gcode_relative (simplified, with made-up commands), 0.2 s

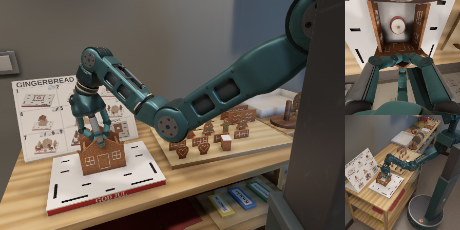R 313 466 126, -1 -18 -98, -13 -98 18, 3, tips 0 -8 150, 6 3 151, -13 7 152. Base. Camera -325 244 448, 93 0 -36, -1 -100 -2

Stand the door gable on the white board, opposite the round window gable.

G91 G1 X-0.6 Y-0.5 Z3.6 A0.1 B0.0 C0.0 S0.0
